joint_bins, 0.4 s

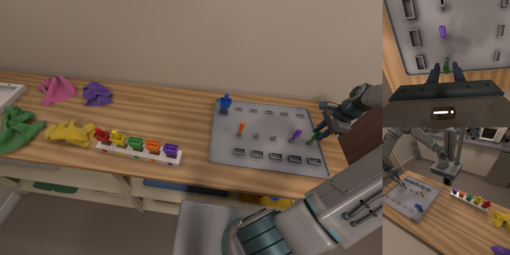R joints 59 48 34 89 -20 56 -111, 519 -310 948, 0 16 -99, 100 -1 0, 32. Torso joints 569. Base. Camera -2 161 1573, 60 9 -79, 15 -99 0

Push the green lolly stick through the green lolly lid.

128 128 128 128 128 128 128 0 128 128 128 128
